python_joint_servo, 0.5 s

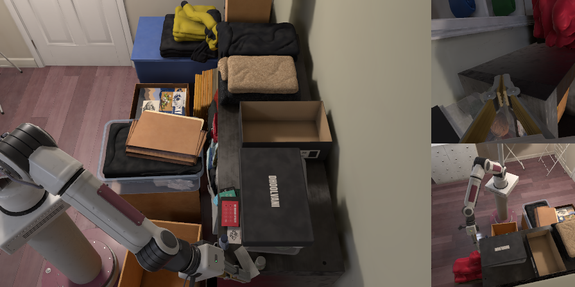R joints 79 40 81 51 27 20, 263 -727 995, 46 -53 -71, -47 53 -71, 1. Camera 15 -852 1958, 44 39 -81, 66 -75 0
arm.servo_j([1.376, 0.702, 1.412, 0.882, 0.475, 0.354])
arm.gripper.move(0.001)

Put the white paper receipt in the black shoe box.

arm.servo_j([1.387, 0.643, 1.464, 0.890, 0.478, 0.348])
arm.gripper.move(0.000)
